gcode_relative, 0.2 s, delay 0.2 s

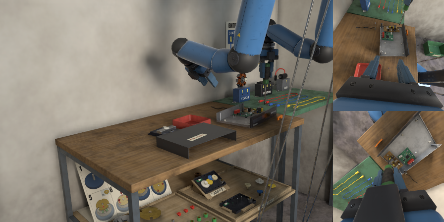R 433 -299 204, 2 -1 -100, 43 90 0, 30. L 491 29 206, 0 -71 -71, -100 0 0, 50. Base. Camera -465 1035 427, 76 -61 -24, -63 -77 -4

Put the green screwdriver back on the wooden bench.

T1 G91 G1 X5.9 Y24.8 Z0.2 A0.7 B0.1 C-18.9 S0.3
